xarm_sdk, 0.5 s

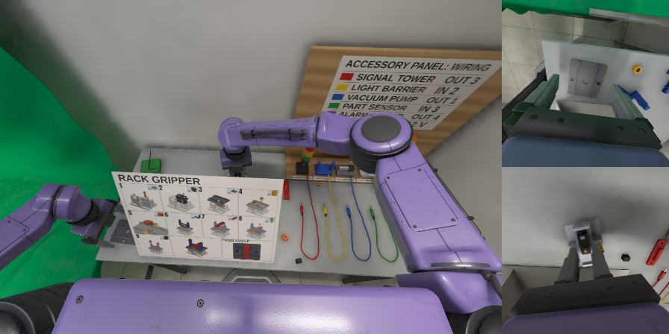R 484 59 916, -2 0 -100, 20 -98 0, 26. L 286 430 900, -1 -6 -100, 100 -10 0, 94. Base. Head 1 58. Camera 120 2 1537, 54 1 -84, 3 -100 0
right.set_servo_cartesian([484.4, 59.3, 916.3, -179.7, 1.3, 11.7])
right.set_gripper_position(234)
left.set_servo_cartesian([286.1, 429.9, 900.0, -180.0, 3.2, 84.5])
left.set_gripper_position(850)
base.move(0.0, 0.0, 0.0)
head.move(1.5, 57.5)

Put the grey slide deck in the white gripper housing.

right.set_servo_cartesian([478.2, -8.3, 1021.5, -179.6, -9.4, 7.4])
right.set_gripper_position(307)
left.set_servo_cartesian([284.4, 412.8, 902.7, -179.9, 12.1, 84.6])
